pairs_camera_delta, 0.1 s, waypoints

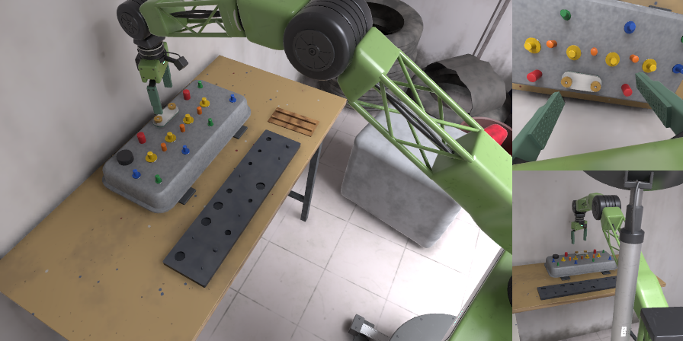R -260 -208 1094, 1 63 77, -9 77 -63, 104. Camera 933, 0 -63 -77

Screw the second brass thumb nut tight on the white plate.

done
